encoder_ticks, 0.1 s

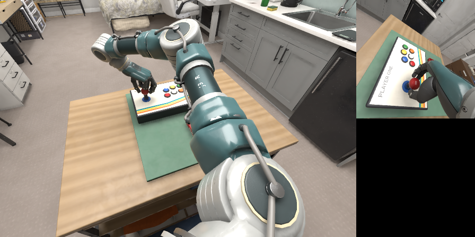R joints 105 47 -124 58 92 -107 148, 541 -469 117, 0 1 -100, -80 -61 0, 35, tips 14 21 124, 24 72 126, 5 71 125, -10 42 56, -22 42 51. Torso joints 671. Head -56 47. Camera 98 -71 557, 37 -56 -74, -83 -55 0
3238,2584,633,2712,3095,829,3729,35,14,21,124,24,72,126,5,71,125,-10,42,56,-22,42,51,671,1406,2585

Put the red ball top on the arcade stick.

3308,2658,593,2910,2959,932,3552,41,14,19,124,24,75,126,6,76,125,-10,39,61,-21,40,57,670,1406,2585
